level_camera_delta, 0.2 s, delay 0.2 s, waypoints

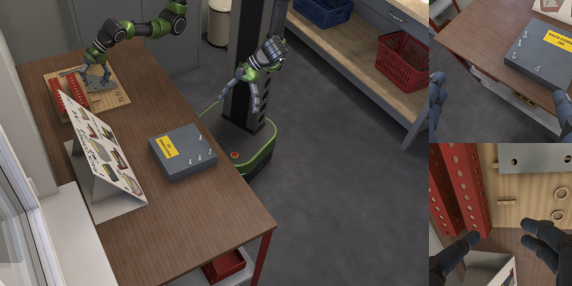R -452 1110 1322, -15 96 -24, 87 24 43, 50, tips 0 -34 146, 12 33 147, -12 33 147. L 131 1015 1114, -26 77 -59, -85 11 52, 126, tips 0 75 145, 12 -74 147, -12 -74 147. Base. Camera 1229, 3 74 67, 100 -4 0

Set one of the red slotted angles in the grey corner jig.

R411512519528498483501t500500500i500500500m500500500 L500500501 B500500500
